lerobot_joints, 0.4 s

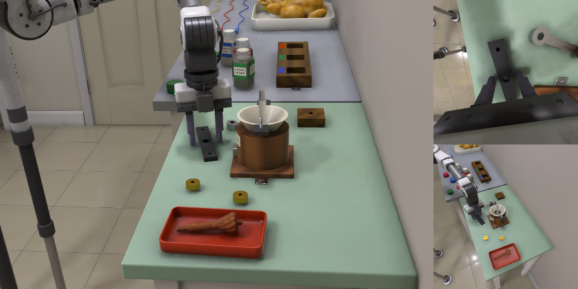R joints -34 97 98 119 88 80 -1, 626 -179 17, 0 0 -100, 99 11 0, 46. Torso joints 603. Camera 637 -1213 512, 1 90 -44, 100 -4 -5
{"j1.pos": -33.9, "j2.pos": 97.0, "j3.pos": 97.8, "j4.pos": 119.1, "j5.pos": 87.8, "j6.pos": 79.7, "j7.pos": -0.9, "grip.pos": 42, "t1.pos": 602.8}

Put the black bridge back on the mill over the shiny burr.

{"j1.pos": -33.9, "j2.pos": 96.8, "j3.pos": 98.2, "j4.pos": 119.1, "j5.pos": 88.1, "j6.pos": 79.5, "j7.pos": -0.9, "grip.pos": 5, "t1.pos": 602.8}
